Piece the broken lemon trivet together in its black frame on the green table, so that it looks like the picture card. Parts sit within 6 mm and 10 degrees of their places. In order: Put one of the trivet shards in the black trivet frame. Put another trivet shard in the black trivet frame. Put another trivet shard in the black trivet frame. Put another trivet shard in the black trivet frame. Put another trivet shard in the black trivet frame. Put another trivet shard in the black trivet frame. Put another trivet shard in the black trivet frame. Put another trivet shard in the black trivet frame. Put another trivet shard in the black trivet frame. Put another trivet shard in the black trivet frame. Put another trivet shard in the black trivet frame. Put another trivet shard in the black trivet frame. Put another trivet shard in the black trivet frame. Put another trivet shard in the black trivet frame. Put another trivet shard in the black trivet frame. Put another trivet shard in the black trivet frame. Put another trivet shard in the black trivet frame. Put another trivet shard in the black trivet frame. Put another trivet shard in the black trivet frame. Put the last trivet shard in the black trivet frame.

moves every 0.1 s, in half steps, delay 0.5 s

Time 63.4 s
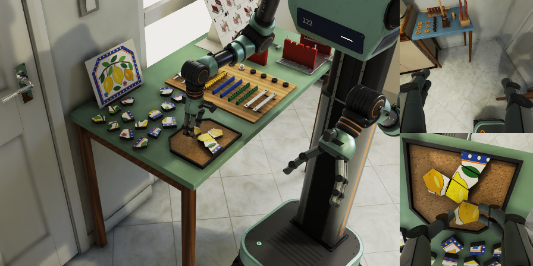C538 R495763590500600501456500410041t500471645i512529646m488529647e551702647 L567704463447570452439508579126t500575645i512426647m488426647e651706531

hold
hold
hold
hold
R501498502500502500500
hold
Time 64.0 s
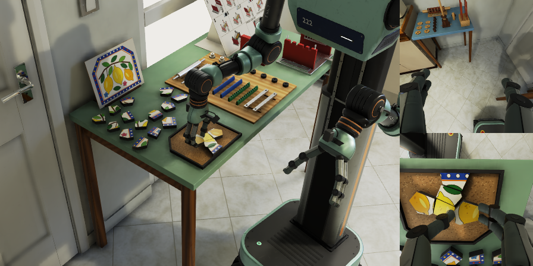C538 R499766580500600501443501418041t500471645i512529646m488529647e557706634 L567704463447570452439508579126t500575645i512426647m488426647e651706531

hold
R501502502
R501506502498498501500
R503508501
R503508501
R501508502
R501508502502500499500
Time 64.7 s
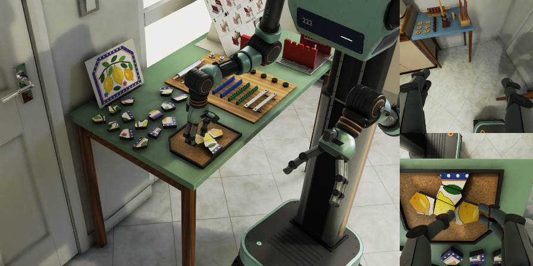C538 R499766580500600501443501418041t500471645i512529646m488529647e556705634 L567704463447570452439508579126t500575645i512426647m488426647e651706531

R500508500510500494500
R499508498518500487500
R497506495519500485500
R498506497517500486500
R501504497511500491500
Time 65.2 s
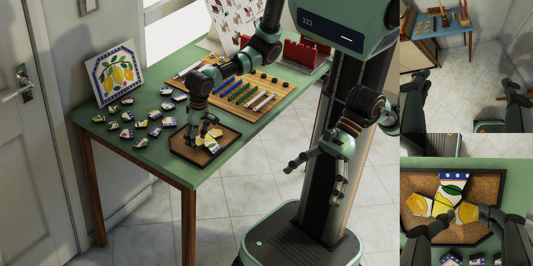C538 R499768581500600500443500418041t500471645i512529646m488529647e557705635 L567704463447570452439508579126t500575645i512426647m488426647e651706531

hold
hold
hold
hold
R501498502
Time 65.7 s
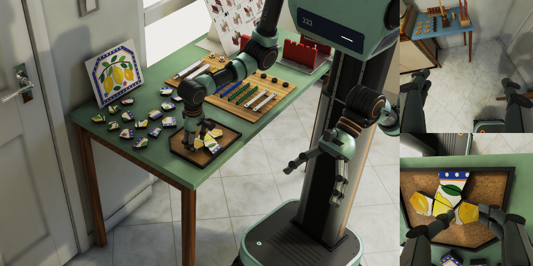C538 R498770580510598514444517419041t500471645i512529646m488529647e551706625 L567704463447570452439508579126t500575645i512426647m488426647e651706531

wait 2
Rt500508498i500494499m500493499
Rt500503500i500498500m500498500
Rt500499500i500501500m500501500
Rt500498500i500502500m500502500
Rt500497500i500503500m500503500
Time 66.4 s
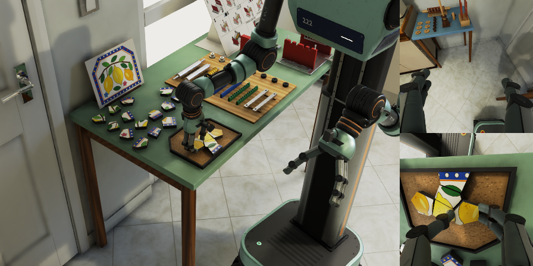C538 R498771580512598515445519419041t500471645i512529646m488529647e551706623 L567704463447570452439508579126t500575645i512426647m488426647e651706531

Rt500497500i500503500m500503500
hold
hold
Rt500499500
hold
hold
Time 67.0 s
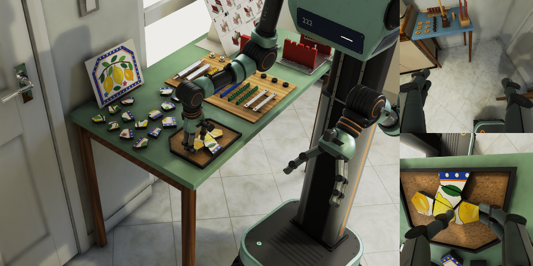C538 R498771580512598515445519419045t500469646i512531647m488531647e551706623 L567704463447570452439508579126t500575645i512426647m488426647e651706531

R502500503
R506498506
R506498506
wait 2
R499484503492500507500t500496500i500504500m500504500
R494468506482500513500t500487500i500512500m500512500
R465464515478498515500t500485500i500515500m500515500
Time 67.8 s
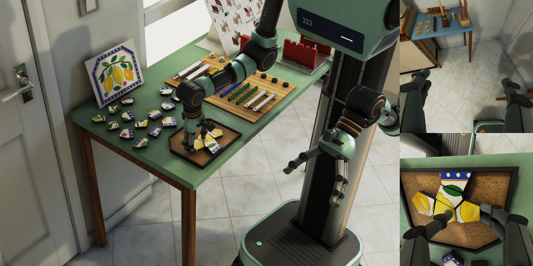C538 R498771581512598515445519419050t500466646i512533647m488533647e551706624 L567704463447570452439508579126t500575645i512426647m488426647e651706531

R430470526482494513500
R396478531489488509500
R379488534495482503500
R371494536498482501500
R374496537500484500500
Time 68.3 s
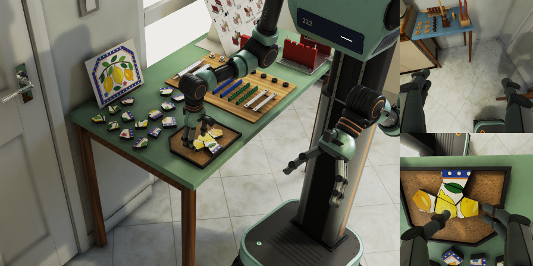C538 R497767581506600507444509418063t500459646i512539647m488540647e553706629 L567704463447570452439507579126t500575645i512426647m488426647e651706531

R376494536500484500500
R378494537499484503500
R392496532499484503500
R409500526501486502500
R436504518501492502500
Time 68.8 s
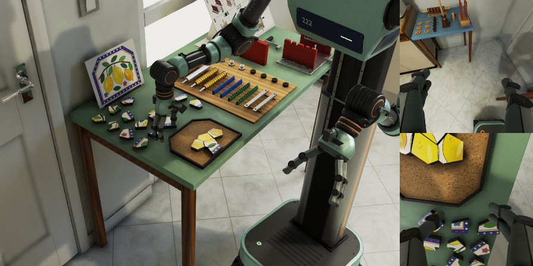C538 R467763590501600500455501411080t500451646i512548647m488548647e532699639 L566704463447570452439508579126t500575645i512426647m488426647e651706530

R463508512
R485506506
hold
hold
hold
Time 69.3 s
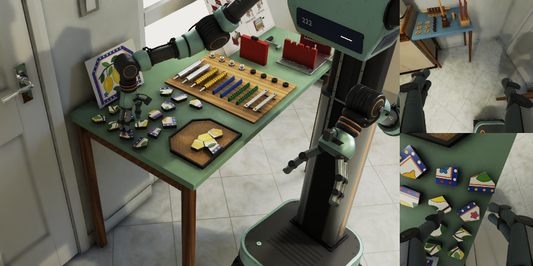C538 R438763598501600500467500406081t500451646i512548647m488548647e511689629 L566704463447570452439508579126t500575645i512426647m488426647e651706531

hold
hold
hold
R503496501
hold
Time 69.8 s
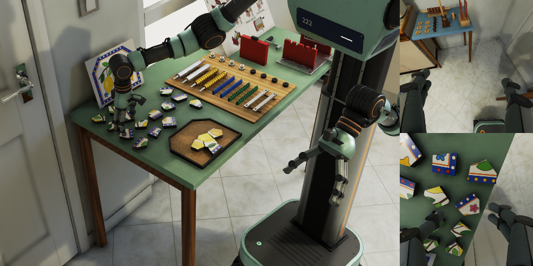C538 R435764599500600500467500405081t500451646i512548647m488548647e507686626 L567704463447570452439508579126t500575645i512426647m488426647e651706531

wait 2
R502502499500482500500t500506500i500495500m500496500
R502508496500466500500
R504514495500464500500i500495500m500496500
R502520496500470500500i500495500m500495500
R501522497499480503500i500495500m500495500
R502524499t500504500m500495500
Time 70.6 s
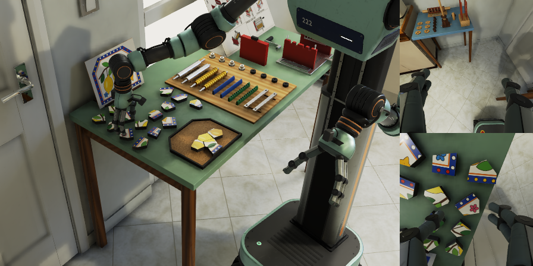C538 R435764599500600500467500405081t500451646i512548647m488548647e507686626 L566704463447570452439508579126t500575645i512426647m488426647e651706531

R504522500500498500500t500502500i500498500m500499500
R503514501t500507500i500496500m500496500
R503504501t500501500i500499500m500499500
Rt500506499i500495499m500495499
Rt500499500i500501500m500500499
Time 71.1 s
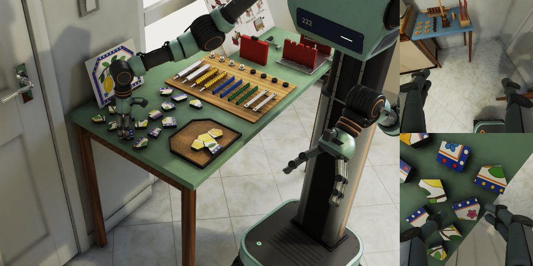C538 R435770598500600500495500400068t500456646i512541647m488542647e506686623 L566704463447570452439508579126t500575645i512426647m488426647e651706531

R503498501m500501500
hold
hold
Rt500504500i500496500m500496500
Rt500505500i500495500m500495500
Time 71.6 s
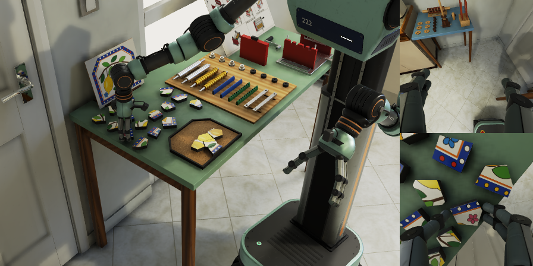C538 R435773598500600500495500400058t500462645i512537646m488538646e506685620 L566704463447570452439508579126t500575645i512426647m488426647e651706531

Rt500505500i500495500m500495500
Rt500505500i500495500m500495500
Rt500505500i500495500m500495500
Rt500505500i500495500m500495500
Rt500500499i500501500m500495500
Rt500501500i500499500m500499500
Rt500506499i500496499m500497499
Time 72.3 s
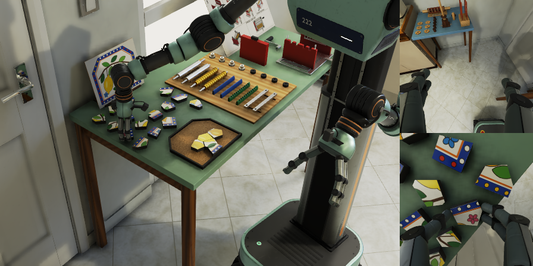C538 R435773598500600500495500400053t500465646i512535647m488535647e506685620 L566704463447570452439508579126t500575645i512426647m488426647e651706531

Rt500511498i500492499m500495499
Rt500513497i500490498m500492498
hold
Ri500490498m500491498
hold
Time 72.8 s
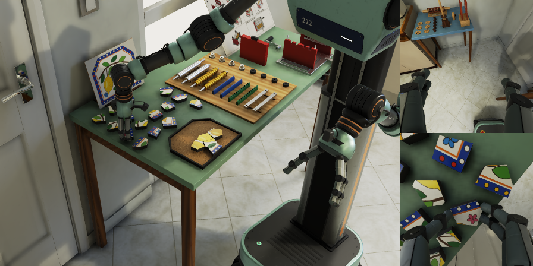C538 R435773598500600500495500400049t500466646i512534647m488531647e506685620 L566704463447570452439508579126t500575645i512426647m488426647e651706531

hold
R503478501
R509460500
R530454497
R554456494500504500500
R583468492500518500500
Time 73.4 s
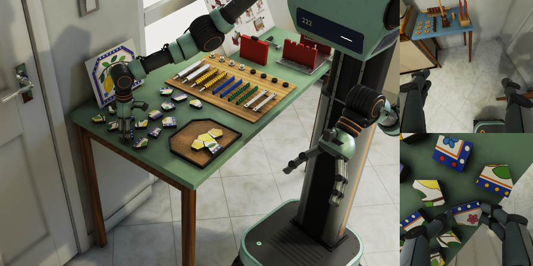C538 R435773598500600500495500400046t500469645i512532647m488530646e506685620 L566704463447570452439508579126t500575645i512426647m488426647e651706531

R606480488500536500500
R618492486498544501500
R625496484497542499500
R627498485499538498500
R626500483499536498500
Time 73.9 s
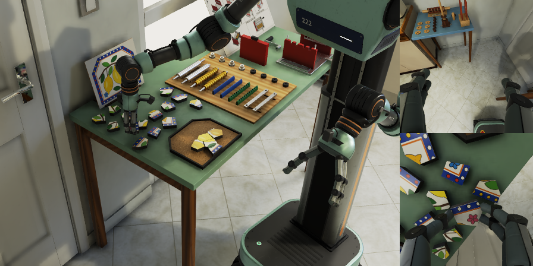C538 R443764597500600500492500400046t500469645i512532647m488530646e512690630 L566704463447570452439508579126t500575645i512426647m488426647e651706531

R625500484499536498500
R625498484499536498500
R627498485499540498500
R626500486500542500500
R615502488502538499500
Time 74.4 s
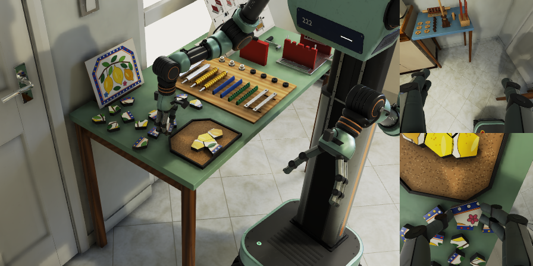C538 R475763594499600500457500410046t500469645i512532647m488530646e533698645 L567704463447570452439508579126t500575645i512426647m488426647e651706531

R599504488502530499500
R571508492500518500500
R545514495
R524512498499502498500
R509506500
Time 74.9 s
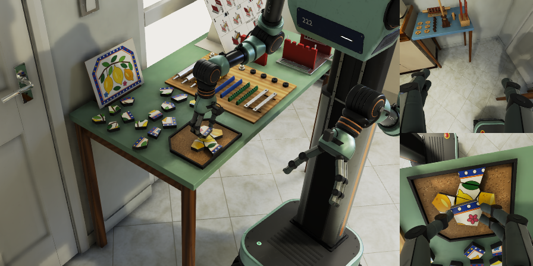C538 R508763590499600500428499431046t500469645i512532647m488530646e560702647 L567704463447570452439508579126t500575645i512426647m488426647e651706531

hold
hold
hold
R501502502500498500500
R501506502
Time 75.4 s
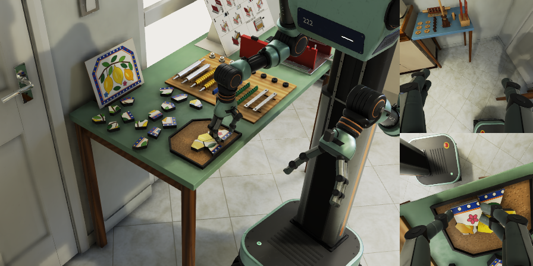C538 R522766588500600500420500440046t500469645i512532647m488530646e581701641 L567704463447570452439508579126t500575645i512426647m488426647e651706531

R500510500500498500500
R500510500
R500508500
R499508503499500503500
R502508503493500511500
R506508506486500520500
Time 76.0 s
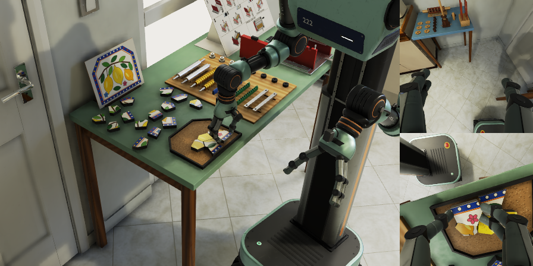C538 R522767588500600500421500439046t500469645i512532647m488530646e580702641 L567704463447570452439508579126t500575645i512426647m488426647e651706530

R508506507484500521500
R507506508486500520500
R504504502491500512500
R501500502
hold
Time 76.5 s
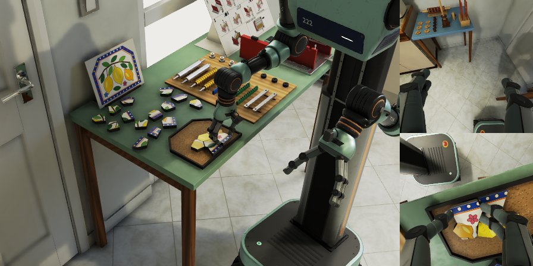C538 R521769588497600498421496439045t500468645i512532646m488530646e582701642 L567704463447570452439508579126t500575645i512426647m488426647e651706530

hold
hold
hold
Rt500506499i500495499m500496499
R500500500t500501500i500499500m500499500
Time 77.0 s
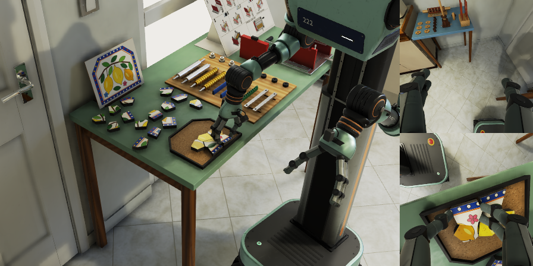C538 R522771589484598488423480440046t500469645i512532646m488530646e589696648 L567704463447570452439508579126t500575645i512426647m488426647e651706530

Rt500498500i500502500m500502500
Rt500497500i500503500m500503500
Rt500497500i500504500m500504500
hold
Rt500498500i500501500
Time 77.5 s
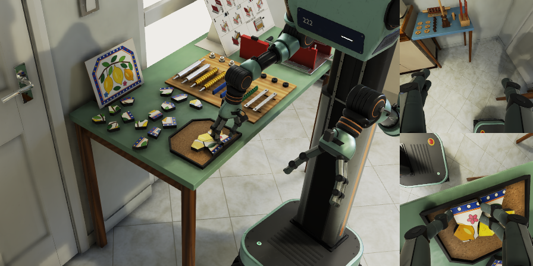C538 R522771589484598488423480440046t500468645i512532646m488530646e589696648 L567704463447570452439508579126t500575645i512426647m488426647e651706530

Rm500502500
hold
Rt500499500
R500498500
R496498498
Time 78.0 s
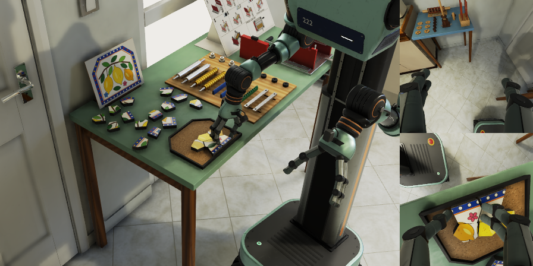C538 R522771589484598488423480440054t500464645i512536646m488534646e589696647 L567704463447570452439508579126t500575645i512426647m488426647e651706530

hold
R497500499
R500500500
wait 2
R500486500507500492500t500491500i500508500m500509500
R494474501513498483500t500488500i500512500m500512500
R470466512516492479500t500489500
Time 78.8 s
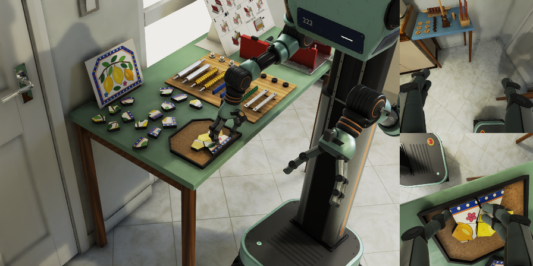C538 R521771588484598488423480440056t500463645i512536646m488536646e589697647 L567704463447570452439508579126t500575645i512426647m488426647e651706530

R445468529518482478500i500506500
R420476545513456486500m500503500
R407488555504434495500
R400494559500428500500
R395494562500428500500
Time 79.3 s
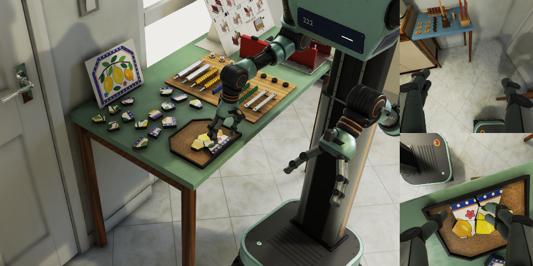C538 R521768588489599492422487439068t500457646i512542647m488542646e585699645 L567704463447570452439508579126t500575645i512426647m488426647e651706530

R398494560500430500500
R404496557500428500500
R418498549500438500500
R434500538500456500500
R456504527501476502500
